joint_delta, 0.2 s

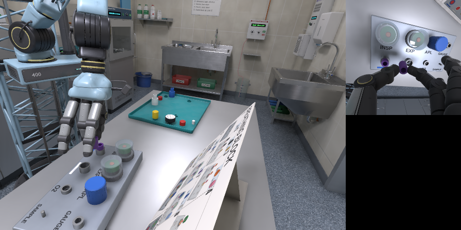R joints -28 41 -44 108 31 34 24, 724 -113 133, 14 -19 -97, 56 -79 24, 16, tips 0 -21 175, 30 95 176, 0 19 177, -30 95 176. Torso joints 551. Base. Camera 1180 -348 439, -55 72 -43, 78 63 6

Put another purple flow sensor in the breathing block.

R534523503481513505512485t500509497i500501500m500485494r500501500 B500500500
